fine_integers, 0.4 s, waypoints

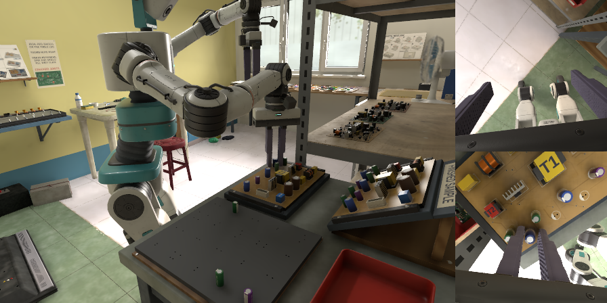R 429 -287 898, -1 0 -100, -100 6 1, 22. L 439 39 1119, 0 0 -100, 0 -100 0, 128. Base. Camera 170 -1041 1217, 14 93 -34, 99 -16 -4
42854,-28687,89789,21517,-22836,-97,2221,43865,3895,111887,31408,5,36,12800,0,0,0

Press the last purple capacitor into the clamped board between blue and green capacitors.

42978,-28678,90896,21701,-22705,-38,2224,43875,3897,111863,31406,6,37,12800,3,2,4
